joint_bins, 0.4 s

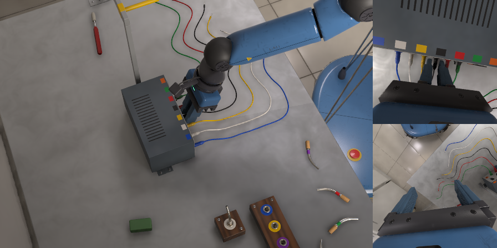R joints -29 28 87 0 -115 29, 522 32 285, 0 0 -100, 0 100 0, 94. L joints 18 21 50 -7 -50 -161, 578 403 37, 32 21 -93, 55 -84 0, 17. Torso joints 845. Base. Camera 383 1136 1360, 13 -47 -88, -98 -20 -4

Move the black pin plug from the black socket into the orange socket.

128 128 128 128 128 128 255 128 128 129 128 128 128 7 128 128 128 128
